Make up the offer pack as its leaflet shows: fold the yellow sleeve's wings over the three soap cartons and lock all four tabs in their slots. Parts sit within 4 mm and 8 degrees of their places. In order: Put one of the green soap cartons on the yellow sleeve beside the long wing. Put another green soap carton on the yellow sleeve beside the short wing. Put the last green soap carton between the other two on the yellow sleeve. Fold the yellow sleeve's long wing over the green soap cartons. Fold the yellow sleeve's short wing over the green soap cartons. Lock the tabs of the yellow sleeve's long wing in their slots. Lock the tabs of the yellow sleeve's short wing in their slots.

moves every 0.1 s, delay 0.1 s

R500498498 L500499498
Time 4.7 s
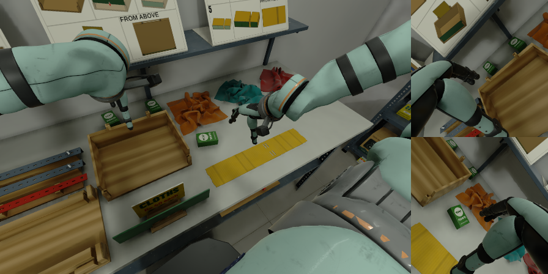C550 R531602343500600500444500583080t513490603i518589604m503589605e594507304 L452581335500600500556500417081t513510603i518411604m503411605e409532266 E466547

L493504497501499499500
L482512494502499498500
L472520491503498496500
L465526489504497495500
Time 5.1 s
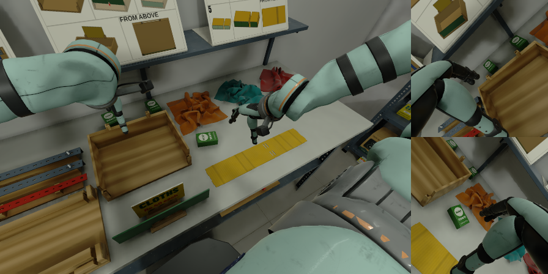C550 R531602342500600500444500583080t513490603i518589604m503589605e594507304 L447585334502600502557500418081t513510603i518411604m503411605e405534264 E466547

L461529488505497494500
L461529488505497494500
L461530489504497495500
L461530489504497495500
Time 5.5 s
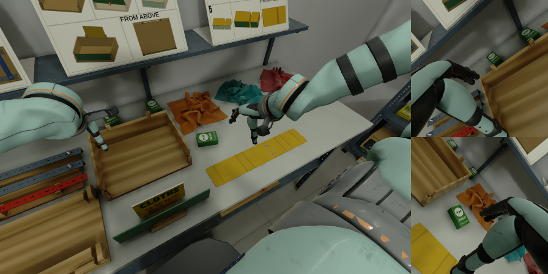C550 R531602343500600500444500583080t513490603i518589604m503589605e594507304 L431598330511599509561501420081t513510603i518411604m503411605e392545254 E466547

L462530488505497494500
L461530488505497494500
L461530489504497495500
L461529489504497495500
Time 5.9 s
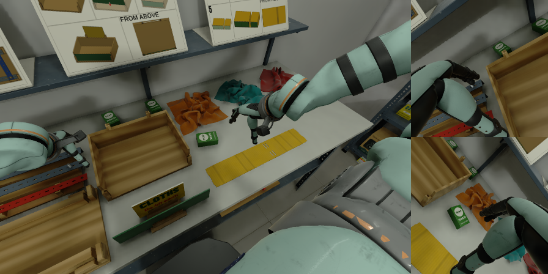C550 R531602343500600500444500583080t513490603i518589604m503589605e594507304 L414612326519597516564500423081t513510603i518411604m503411605e382556240 E466547

L466525490504497495500
L473520492504498496500
L484512494503499498500
L494504496
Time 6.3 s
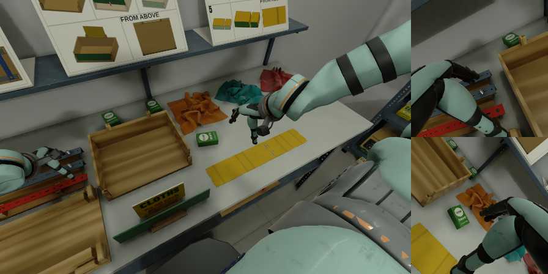C550 R531602343500600500444500583080t513490603i518589604m503589605e595507304 L401622323524595521566500425081t513510603i518411604m503411605e378564229 E466547

hold
hold
hold
L500499499
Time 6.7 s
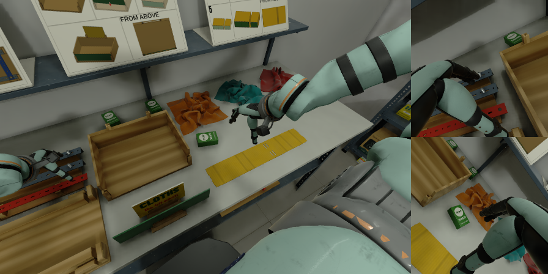C550 R531602343500600500444500583080t513490603i518589604m503589605e594507304 L400623323524594522567500425081t513510603i518411604m503411605e378565228 E466547

hold
L500498499
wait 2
L500498498
R500499500
R499499505502499501500e505507503
R499499512504497501500e511516504
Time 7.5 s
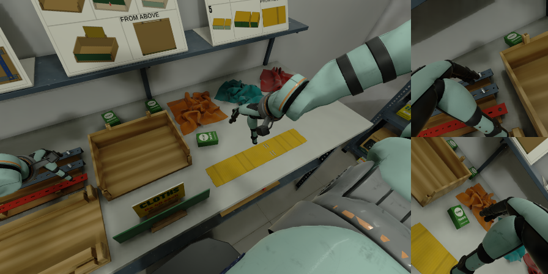C550 R531602343500600500444500583080t513490603i518589604m503589605e594507304 L400623323524594522567500425081t513510603i518411604m503411605e378564228 E466547

R497499520505496501500e516525507
R494502527506494502500e517536512
R490506531507491502500e517546516
R483512532508488501500e513556521
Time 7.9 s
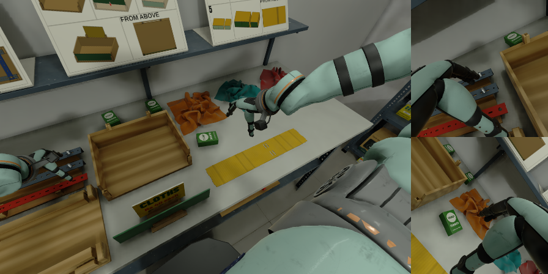C550 R529602352498600506439493579080t513490603i518589604m503589605e600517307 L400622323524594522567500425081t513510603i518411604m503411605e378564228 E466547

R473518530508485499500e503563527
R461522526507481498500e489565532
R447524520507477497500e475563535
R434525512509473496500
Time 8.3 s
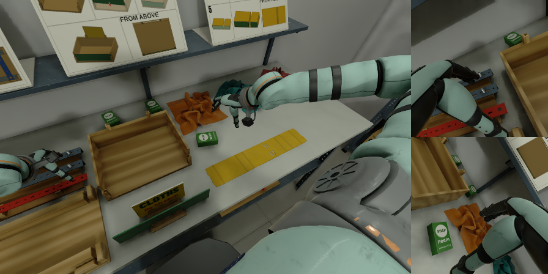C550 R518610366496599515422487562080t513490603i518589604m503589605e601543318 L400623323524594522567500426081t513510603i518411604m503411605e377564228 E466547

R424523501510469495500
R419517491511467494500
R419512484512467494500
R424507478512468495500
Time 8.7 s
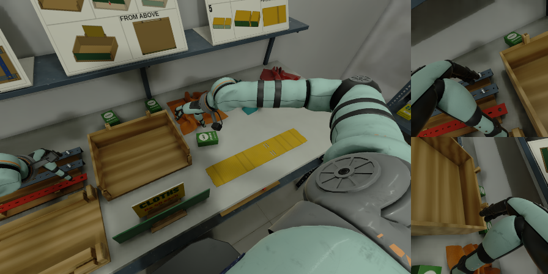C550 R487621368494596526403489520080t513490603i518589604m503589605e581565333 L400622322524594522567500425081t513510603i518411604m503411605e378564227 E466547

R433502475512471495500
R445499476511476496500
R460498480509482498500 L501498499
R476497486506489499500
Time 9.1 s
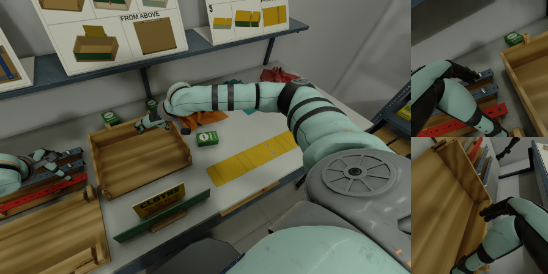C550 R457623360488592538403497476080t513490603i518589604m503589605e556571340 L401622322524594522567500426081t513510603i518411604m503411605e378564227 E466547

R491497493503495500500
hold
hold
R501499500
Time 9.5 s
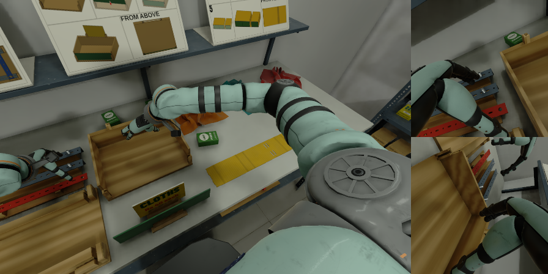C550 R451623356485589542406500466080t513490603i518589604m503589605e550571340 L401622322524594522567500425081t513510603i518411604m503411605e378564227 E466547

hold
B504495497
B512484491
B520472484
